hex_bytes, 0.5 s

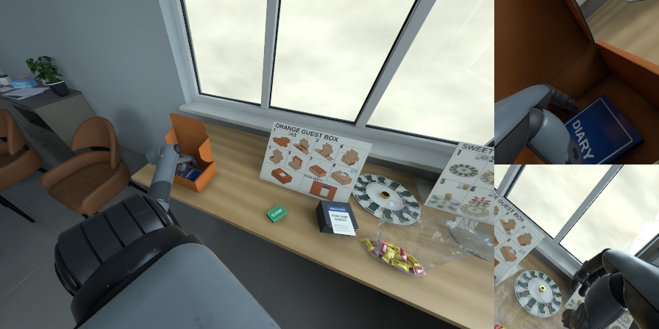R 521 310 116, 15 93 35, 31 -38 87, 30, tips 17 24 123, 26 70 125, 6 70 124, -15 70 121. L -311 643 609, 0 100 0, -44 0 -90, 96, tips 16 13 122, 29 -101 125, 6 -107 124, -18 -106 122. Base. Head 42 44. Camera 1448, 0 69 72, 100 0 0

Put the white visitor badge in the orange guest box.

800800800800800800B048008008008008008008008008008008008007EF968328800800800000800800800800800800800800800800800800800800800800800
